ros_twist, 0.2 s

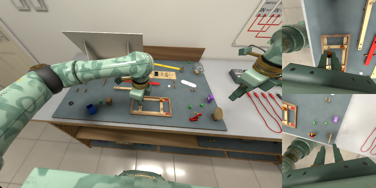R 422 -329 188, 0 0 -100, 51 -86 0, 25. L 431 34 88, 0 -1 -100, 97 -25 0, 14. Base. Camera 144 6 511, 62 6 -78, 9 -100 0

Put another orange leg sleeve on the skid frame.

right_twist: {linear: {x: 0.000, y: 0.000, z: 0.000}, angular: {x: 0.00, y: 0.00, z: 0.00}}
right_gripper: {position: 0.025}
left_twist: {linear: {x: -0.004, y: 0.001, z: -0.024}, angular: {x: 0.04, y: 0.01, z: -0.01}}
left_gripper: {position: 0.000}
cmd_vel: {linear: {x: 0.000, y: 0.000}, angular: {z: 0.00}}
